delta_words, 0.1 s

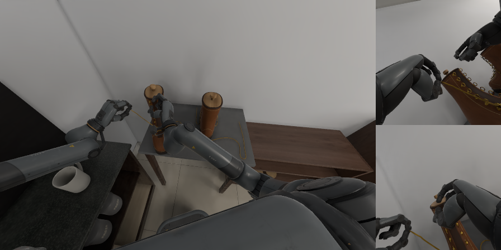R -161 366 434, -80 19 57, 45 -44 78, 3, tips 17 33 107, 25 61 109, 6 44 75, -13 40 67. L -266 390 434, 52 42 75, -32 91 -28, 0, tips 17 -39 108, 24 -51 110, 6 -45 65, -13 -42 58. Base. Camera 631, 0 76 65, 100 0 0

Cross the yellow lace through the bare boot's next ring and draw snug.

R left 5 up 13 away 1 ccw 3 tipleft 5 close 1t500500500i500500500m500500500r500500500 L right 3 up 28 away 6 tipaway 7 cw 2 tipleft 5t501495497i500505497m500500500r500500501 B500500500
